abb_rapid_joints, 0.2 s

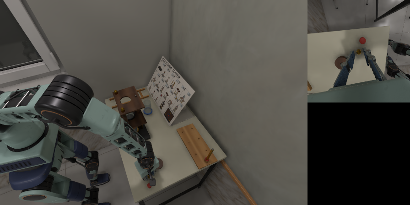R joints 29 63 10 100 -26 20 -110, 473 -174 31, 0 0 -100, -94 -34 0, 34. Torso joints 441. Base. Camera 472 -429 874, 12 66 -74, 97 -23 -4
MoveAbsJ [29.1,62.9,9.5,99.5,-25.9,20.0,-110.1], vmax, fine, tool0;
g_MoveTo 33.8;
Set_torso [441.1];
Set_base [0.0,0.0,0.0];

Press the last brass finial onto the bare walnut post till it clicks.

MoveAbsJ [28.7,63.5,9.2,99.3,-26.1,19.3,-109.8], vmax, fine, tool0;
